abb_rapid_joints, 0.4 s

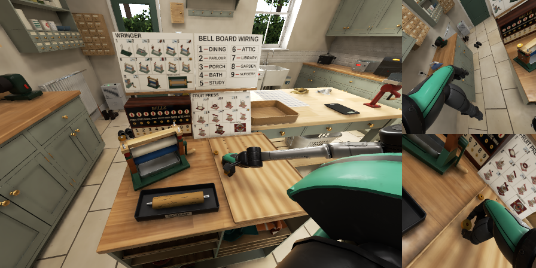R joints 66 89 -102 118 -151 35 -111, 395 -373 31, 1 1 -100, 100 -8 1, 12, tips 15 27 124, 15 64 126, 7 44 69, -10 40 61, -21 39 55. L joints 7 120 24 105 113 -74 26, 420 338 505, 0 0 -100, -100 0 0, 96, tips 15 12 123, 21 -106 124, 4 -106 125, -13 -107 122, -28 -104 102. Torso joints 362. Base. Head -29 35. Camera 90 -43 575, 70 -40 -59, -49 -87 1
T_ROB_R: MoveAbsJ [66.5,89.1,-101.5,117.9,-151.1,34.6,-111.2], vmax, fine, tool0;
T_ROB_R: g_MoveTo 12.2;
T_ROB_R: Set_thumb [15.1,26.6,123.9];
T_ROB_R: Set_index [15.0,64.0,125.6];
T_ROB_R: Set_middle [6.7,43.6,69.0];
T_ROB_R: Set_ring [-9.6,39.8,60.9];
T_ROB_R: Set_little [-20.6,39.5,55.1];
T_ROB_L: MoveAbsJ [7.2,120.0,24.4,104.8,112.7,-74.2,25.9], vmax, fine, tool0;
T_ROB_L: g_MoveTo 96.0;
T_ROB_L: Set_thumb [15.0,12.0,123.1];
T_ROB_L: Set_index [21.1,-105.6,124.2];
T_ROB_L: Set_middle [4.0,-106.2,125.3];
T_ROB_L: Set_ring [-12.5,-106.9,121.5];
T_ROB_L: Set_little [-28.1,-104.4,102.2];
Set_torso [361.6];
Set_base [0.0,0.0,0.0];
Set_head [-29.3,34.9];

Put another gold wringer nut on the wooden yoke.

T_ROB_R: MoveAbsJ [71.6,89.3,-93.8,119.6,-132.2,41.0,-128.7], vmax, fine, tool0;
T_ROB_R: g_MoveTo 0.0;
T_ROB_R: Set_thumb [16.0,40.6,120.9];
T_ROB_R: Set_index [17.2,49.3,121.3];
T_ROB_R: Set_middle [6.7,43.6,64.3];
T_ROB_R: Set_ring [-9.6,40.8,57.4];
T_ROB_R: Set_little [-21.1,41.0,51.9];
T_ROB_L: MoveAbsJ [6.9,120.1,24.4,104.7,112.7,-74.1,25.9], vmax, fine, tool0;
Set_base [0.0,0.2,0.0];
